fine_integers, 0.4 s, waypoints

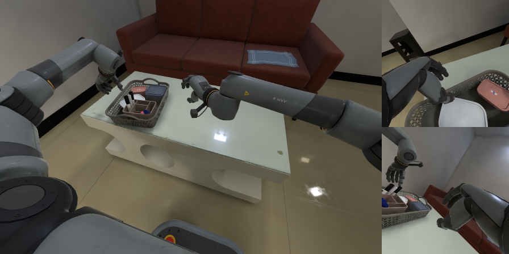R 607 190 199, 42 53 -74, 59 46 67, 39, tips 17 19 123, 26 75 124, 6 75 125, -15 75 121. L 634 599 125, 32 -3 -95, 13 -99 8, 46, tips 17 -15 124, 26 -78 125, 6 -78 125, -15 -79 121. Camera 126 24 549, 64 20 -74, 30 -95 0
60743,19032,19896,11347,25329,10490,3911,1693,1913,12341,2606,7455,12431,560,7494,12509,-1509,7507,12122,63419,59937,12541,30397,2199,4969,4627,1684,-1542,12379,2637,-7793,12456,560,-7846,12454,-1544,-7873,12083

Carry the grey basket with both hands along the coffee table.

60754,19044,19854,11319,25313,10452,3908,1704,1808,12379,2650,7439,12476,560,7437,12465,-1557,7530,12118,63315,60022,11611,30399,2190,4966,4271,1684,-1842,12379,2637,-7493,12456,560,-7546,12454,-1544,-7573,12083
